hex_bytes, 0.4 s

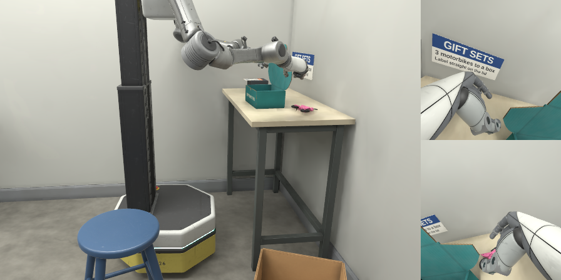R 379 170 1505, 9 57 81, 99 1 -12, 32, tips 13 17 134, 16 84 135, 7 47 80, -11 44 71. L 326 170 1933, 31 57 -76, -93 0 -38, 32, tips 13 -17 134, 17 -85 135, 7 -47 80, -11 -43 71. Base. Camera 1129, 0 30 95, 100 0 0

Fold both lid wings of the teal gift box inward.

8287F78337F88017F5B3880680D8008017E780080080080080080080082983183480B8017F7B2B8047ED800800814800800800800800800800800800800
